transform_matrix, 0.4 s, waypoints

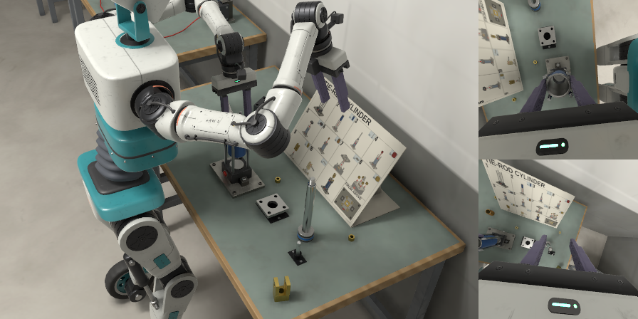R 466 -368 462, 32 -10 -94, 17 -97 16, 60. L 344 -65 229, 0 -18 -98, -100 0 0, 59. Base. Camera -292 -1310 1278, 35 68 -65, 89 -45 1
right matrix: 0.931 0.173 0.323 0.466 0.216 -0.971 -0.102 -0.368 0.296 0.164 -0.941 0.462; gripper: 0.060
left matrix: -0.001 -1.000 -0.001 0.344 -0.983 0.001 -0.184 -0.065 0.184 0.001 -0.983 0.229; gripper: 0.059
base: 0.000 0.000 0.000

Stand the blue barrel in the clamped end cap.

right matrix: 0.930 0.173 0.323 0.466 0.216 -0.971 -0.102 -0.368 0.296 0.164 -0.941 0.462
left matrix: -0.002 -1.000 -0.003 0.344 -0.983 0.002 -0.182 -0.065 0.182 0.002 -0.983 0.186; gripper: 0.049
